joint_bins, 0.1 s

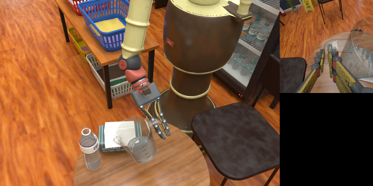R joints -24 47 30 85 92 47 41, 524 439 794, -8 76 -65, 97 -9 -23, 8. Torso joints 264. Camera 859 843 1503, -36 -62 -70, -87 49 1

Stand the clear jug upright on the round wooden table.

124 132 133 122 137 124 111 0 128
